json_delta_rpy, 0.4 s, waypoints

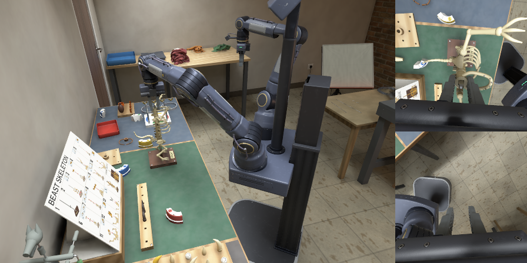R 281 -368 392, 1 0 -100, 17 -99 0, 28. L 530 188 309, 0 0 -100, -77 -63 0, 22. Base. Camera -185 1118 849, 40 -76 -51, -90 -44 -5

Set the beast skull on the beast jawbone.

{"right": {"position": {"x": 0.5, "y": -0.3, "z": -0.2}}, "left": {"position": {"x": 0.2, "y": 0.0, "z": 3.9}, "rotation": {"roll": 0.0, "pitch": -0.1, "yaw": 0.5}, "grip": 0.34}, "base": {"forward": 0.2, "left": -0.2, "turn_left": 0.0}}
